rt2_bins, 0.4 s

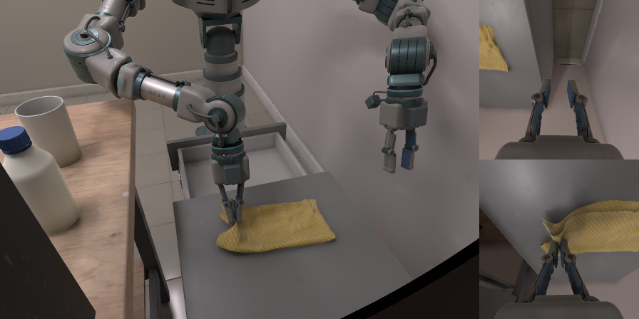R 644 -137 649, 31 -4 -95, 9 100 -1, 3. L 677 221 721, 31 -2 -95, 5 100 -1, 30. Camera 1078 -239 1139, -76 21 -61, 29 96 -3

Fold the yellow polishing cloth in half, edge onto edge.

0 127 135 137 128 128 124 255 128 128 128 128 128 128 174
